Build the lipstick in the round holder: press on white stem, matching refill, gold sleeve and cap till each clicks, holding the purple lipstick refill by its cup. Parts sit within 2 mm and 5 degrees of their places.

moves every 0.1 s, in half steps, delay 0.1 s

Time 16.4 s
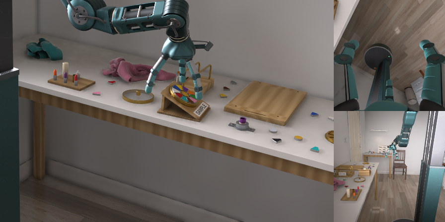C522 R519640633505600499477500403148t500416653i573542653m427542653e452593641

hold
B500500495
B500500482
B500500464
R499500497 B500500448
B500500437
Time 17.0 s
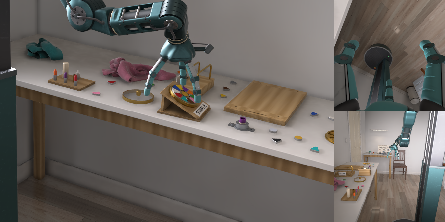C522 R518640622504600498468500405148t500416653i573542653m427542653e452593636

R500500496 B500500432
R499500497 B500500432
B500500439
B500500450
B500500465
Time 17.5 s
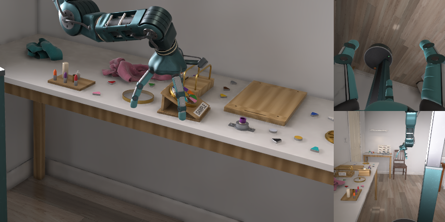C522 R509640594504600498447500415148t500416653i573542653m427542653e448593623

R501500503 B500500483
B505500491
R502500505 B515500484
R503500504 B528499468
B540498452
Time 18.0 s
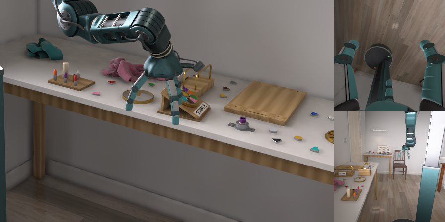C522 R509640589504600498442500418148t500416653i573542653m427542653e449593622

R508502502 B549497441
R506502501 B556497433
B561496428
B563496426
B562496426
